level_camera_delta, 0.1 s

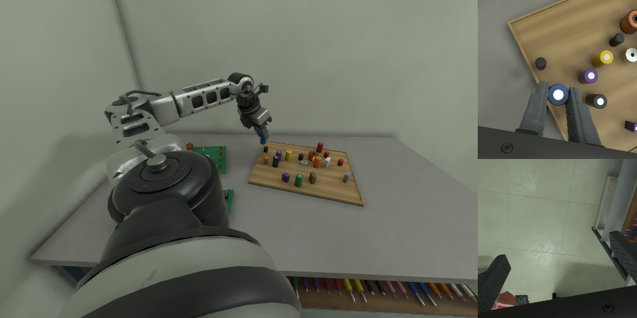R 358 32 -178, 0 100 0, -31 0 95, 110. L 88 296 611, 40 87 28, 57 0 -82, 21. Base. Head 72 33. Camera 406, 0 55 84, 100 0 0

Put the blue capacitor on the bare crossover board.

R500500500500500500500 L437500496500500500480
